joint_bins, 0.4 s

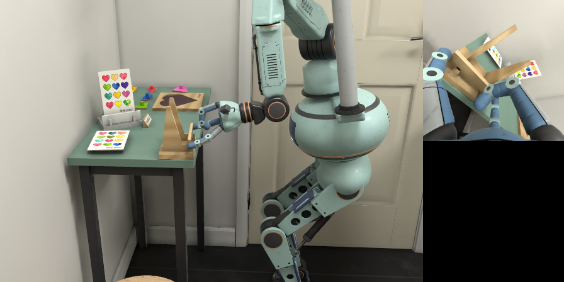R joints -62 44 132 58 -86 58, 351 330 85, 97 8 -21, 17 -87 45, 104, tips 0 -85 145, -18 -10 95, -62 42 148. Torso joints 220. Camera 124 1626 586, 12 -91 -39, -99 -12 -1

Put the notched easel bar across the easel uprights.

128 129 128 128 128 128 161 128 128 128 128 128 128 128 128 128 128
